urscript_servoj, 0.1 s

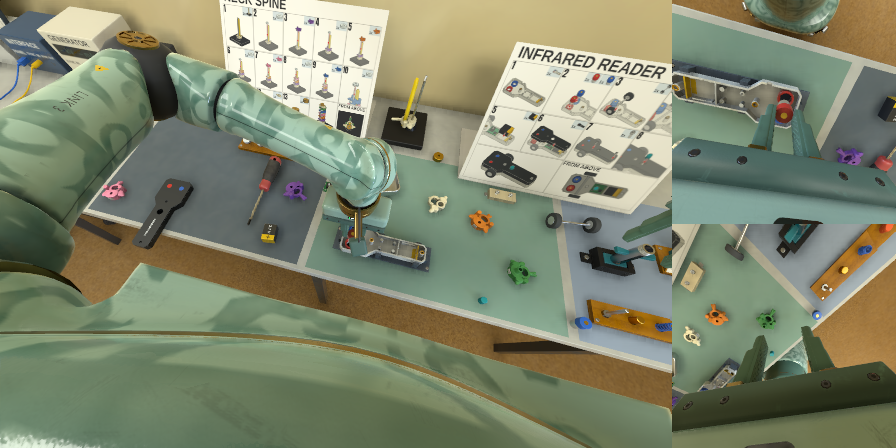R joints 108 83 -105 118 -123 104 -144, 380 -408 1003, 0 0 -100, -56 -83 0, 44. L joints 85 19 -105 113 99 -92 125, 348 38 876, 0 0 -100, 0 100 0, 21. Torso joints 347. Base. Camera 123 15 1362, 43 11 -89, 25 -97 0
servoj([1.8793, 1.4447, -1.8319, 2.0521, -2.1463, 1.8160, -2.5072]) # right
rq_move(152) # right
servoj([1.4785, 0.3376, -1.8397, 1.9757, 1.7269, -1.6027, 2.1745]) # left
rq_move(206) # left
set_torso([0.347])
set_base([0.000, 0.000, 0.0000])

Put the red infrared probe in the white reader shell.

servoj([1.4616, 0.3380, -1.8452, 1.9645, 1.7069, -1.5944, 2.1653]) # left
rq_move(255) # left
set_base([0.000, 0.000, 0.0001])
